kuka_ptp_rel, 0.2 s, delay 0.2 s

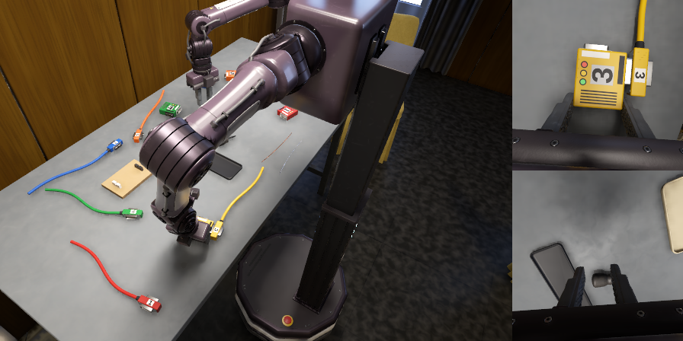R joints 79 16 -100 73 -74 -3 -17, 508 -56 149, -4 2 -100, -28 -96 -1, 33. L joints 60 89 -128 106 -16 3 -159, 217 374 22, 9 -33 -94, -97 -25 0, 59. Torso joints 930. Base. Camera -207 816 930, 33 -61 -71, -85 -53 6

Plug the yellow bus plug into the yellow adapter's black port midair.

R: PTP_REL {A1 0.00, A2 -0.05, A3 -0.01, A4 -0.06, A5 -0.01, A6 0.02, A7 -0.01}
L: PTP_REL {A1 -0.19, A2 -0.21, A3 -0.08, A4 -0.18, A5 0.45, A6 0.06, A7 0.01}
L: GRIP(76.2)
